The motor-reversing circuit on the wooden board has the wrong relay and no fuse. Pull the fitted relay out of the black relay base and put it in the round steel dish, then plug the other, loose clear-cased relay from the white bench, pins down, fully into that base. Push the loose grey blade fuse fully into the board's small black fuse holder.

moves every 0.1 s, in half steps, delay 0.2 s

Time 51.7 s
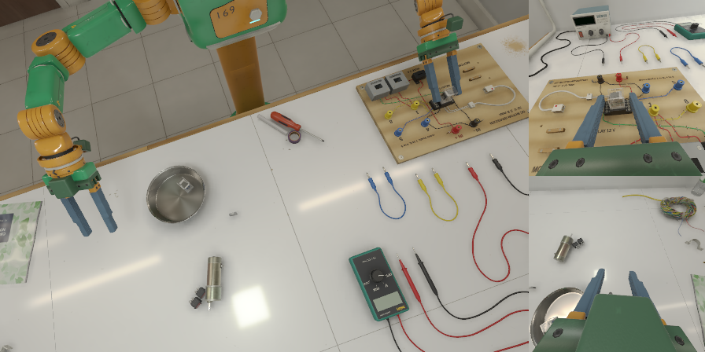C570 R406650275511574434401500483044e383616363 L603675363527553419405500469045e565609443

L477440525511500506500
L459436518514502506500
L432458494513508504500
L411484469507514504497
L403498458503518503500
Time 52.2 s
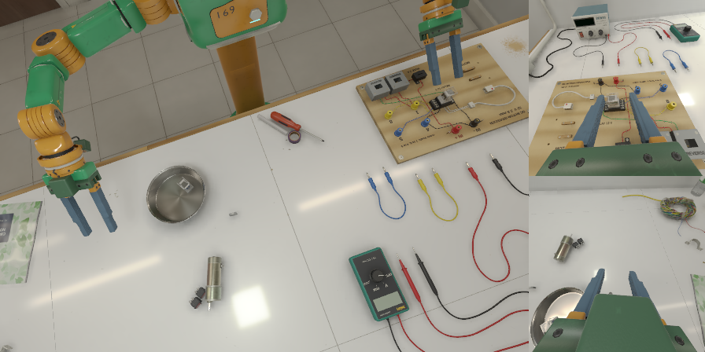C570 R406650275511574434401500484044e383616363 L597662367525561425405501469045e559592442

L400504452501518501500e521570530
L400504447503518500500e527570502
L403500441503518500500
L405498439501516501500
L407498440500514503500
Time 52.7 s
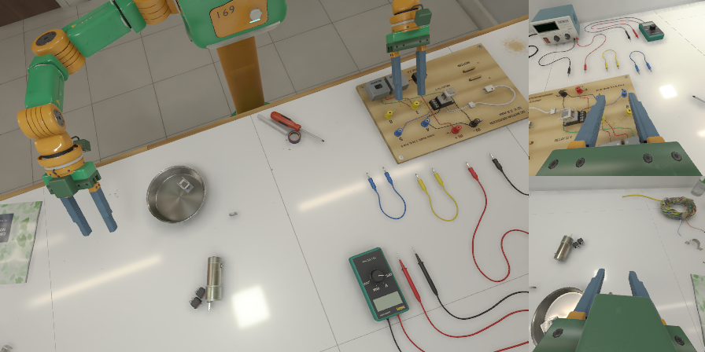C570 R406649275511574434401500483044e383616363 L571661354514564424401501483042e561602448

L412496438499512501500
L416494434500512500500e501614404
L417494433500512500500e484590392
L415494433500510500500
L412494438499510501500
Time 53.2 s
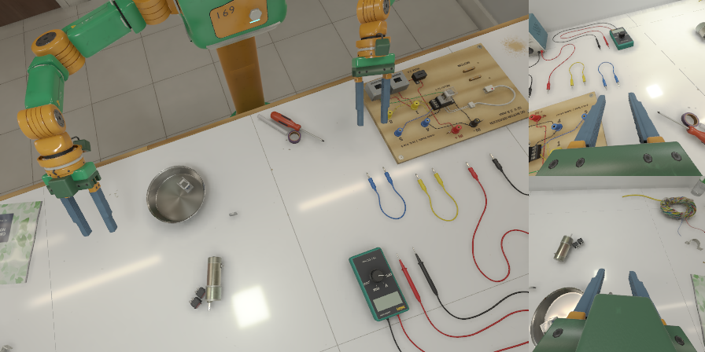C570 R406649275511574434401500483044e383616363 L547660336505565424400501494042e566629430

L412494441499514501500
L410496445500516500500
L407498451501518501500
L403500455500520503500
L401502459499522501500
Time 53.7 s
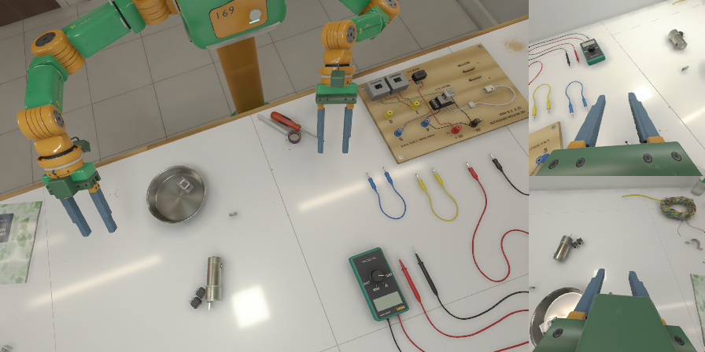C570 R406650275511574434401500484044e383616363 L522659319496566425400501506042e556640403

L400502463500522500500
L400504463501524501500
L400508463500524503500
L401510462497524503500
L406510464499522501500
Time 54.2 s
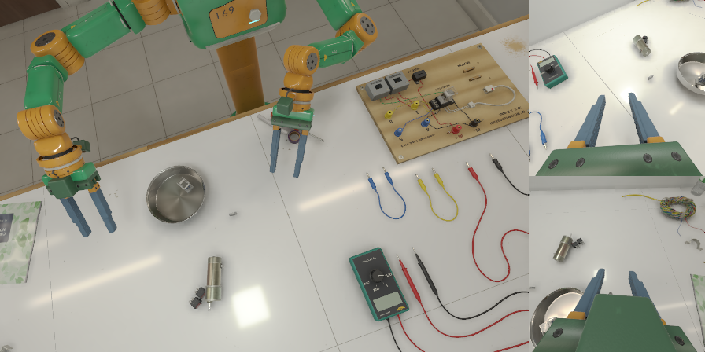C570 R405650275511574434401500484044e383616363 L494659308481567429404501527042e541639386

L413510468500520503500e432492471
L431508475499516504500
L455506483497512503500
L480504491
L497502500499502501500
